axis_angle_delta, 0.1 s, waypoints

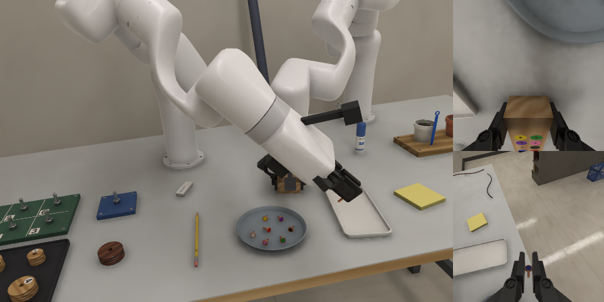R 636 -201 179, 38 63 -68, 82 -56 -6, 11. L 367 -140 30, -23 13 -96, -49 -87 0, 56. Camera 1022 -535 482, -85 31 -43, 37 92 -8

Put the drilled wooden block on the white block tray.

right position: 0.0 0.0 0.0; rotation: -0.58 -0.13 -0.81 0.5; gripper: 0.0
left position: 0.0 -0.1 0.4; rotation: -0.19 -0.17 -0.97 0.9; gripper: 3.4
